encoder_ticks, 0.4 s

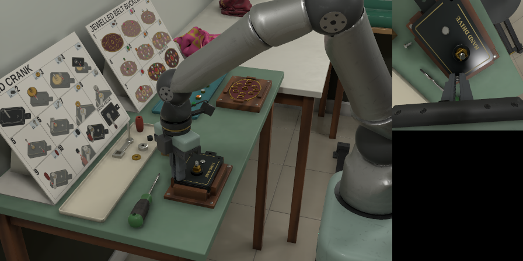R joints -55 28 -48 114 27 50 113, 474 127 60, 0 0 -100, -86 51 0, 7. Torso joints 463. Camera 129 976 729, 28 -81 -52, -95 -32 -1
1422,2363,1503,3343,2355,2620,3335,7,463

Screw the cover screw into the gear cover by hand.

1389,2382,1457,3344,2388,2630,3495,22,463
